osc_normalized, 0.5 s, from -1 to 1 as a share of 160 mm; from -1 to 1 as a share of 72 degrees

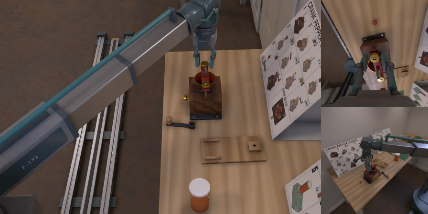R 644 -606 152, 0 0 -100, -20 -98 0, 34. Camera -441 -549 1096, 68 7 -73, 3 -100 -7

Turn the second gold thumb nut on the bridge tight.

[0.000, 0.000, 0.000, -0.001, 0.000, 0.821, 0.28]
